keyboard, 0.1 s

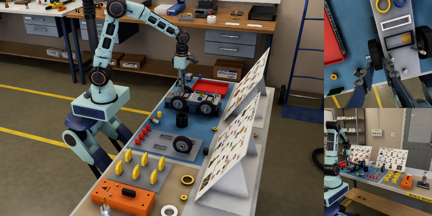R 88 751 1483, 0 100 0, -36 0 -93, 26. Base. Camera 848, -1 51 86, 100 3 0

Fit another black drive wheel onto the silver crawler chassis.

> r15 s1
